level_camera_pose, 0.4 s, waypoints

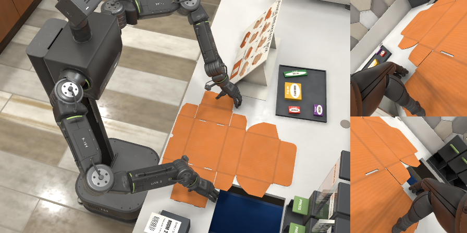R 60 1416 606, -10 99 1, 98 10 -15, 81, tips 13 -10 103, 18 89 104, 3 89 105, -11 90 102, -24 88 86. L 191 1415 1042, -10 99 4, -90 -11 42, 81, tips 13 10 103, 18 -89 104, 3 -90 105, -11 -90 102, -24 -88 86. Base. Camera 2323, -3 83 56, 100 3 0
R515854402490599501598510485081t500500500i500500500m500500500r500500500l500500500 L548854510490599504410489542081t500500500i500500500m500500500r500500500l500500500 B500500500

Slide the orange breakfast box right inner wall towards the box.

R513854402490599501598510485081 L546854511491600504409490541081
